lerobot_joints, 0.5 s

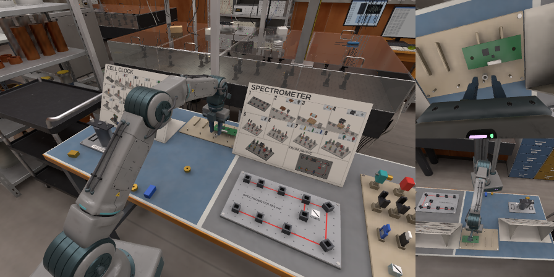R joints 18 45 -3 62 2 72 1, 665 -215 43, 0 0 -100, -38 -93 0, 30. Torso joints 425. Base. Camera -78 -333 595, 77 16 -62, 19 -98 -1
{"j1.pos": 17.8, "j2.pos": 45.3, "j3.pos": -3.4, "j4.pos": 62.3, "j5.pos": 2.5, "j6.pos": 72.3, "j7.pos": 1.3, "grip.pos": 27, "t1.pos": 424.6, "forward.pos": 0.0, "left.pos": 0.0, "turn_left.pos": 0.0}

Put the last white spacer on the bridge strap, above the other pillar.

{"j1.pos": 17.8, "j2.pos": 45.9, "j3.pos": -3.4, "j4.pos": 63.8, "j5.pos": 2.5, "j6.pos": 70.2, "j7.pos": 1.2, "grip.pos": 27, "t1.pos": 424.6, "forward.pos": 0.0, "left.pos": 0.0, "turn_left.pos": 0.0}
